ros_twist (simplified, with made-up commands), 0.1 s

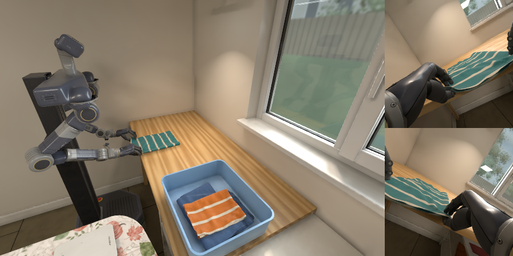R 294 -81 817, 63 17 -75, 77 0 64, 9, tips 15 32 125, 21 55 126, 4 58 125, -13 57 122, -27 54 109. L 293 118 820, 63 -18 -75, -76 0 -64, 12, tips 15 -32 125, 21 -59 125, 4 -59 125, -13 -56 122, -28 -57 109. Base. Camera 213 -1161 1542, 37 81 -46, 91 -42 0

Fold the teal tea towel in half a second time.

right_twist: {linear: {x: -0.006, y: 0.003, z: 0.004}, angular: {x: 0.02, y: 0.13, z: 0.00}}
right_gripper: {position: 0.000}
right_thumb: {thumb_x: 0.000, thumb_y: 0.016, thumb_z: 0.001}
right_index: {index_x: 0.001, index_y: -0.020, index_z: -0.007}
right_middle: {middle_x: 0.000, middle_y: -0.015, middle_z: 0.001}
right_ring: {ring_x: 0.000, ring_y: -0.015, ring_z: 0.000}
right_little: {little_x: 0.002, little_y: -0.009, little_z: 0.001}
left_twist: {linear: {x: -0.011, y: 0.001, z: 0.000}, angular: {x: 0.01, y: 0.12, z: 0.00}}
left_gripper: {position: 0.004}
left_thumb: {thumb_x: 0.000, thumb_y: -0.014, thumb_z: 0.000}
left_index: {index_x: 0.000, index_y: 0.012, index_z: 0.000}
left_middle: {middle_x: 0.000, middle_y: 0.016, middle_z: 0.000}
left_ring: {ring_x: 0.000, ring_y: 0.015, ring_z: 0.000}
left_little: {little_x: -0.001, little_y: 0.015, little_z: 0.000}
cmd_vel: {linear: {x: 0.000, y: 0.000}, angular: {z: 0.00}}
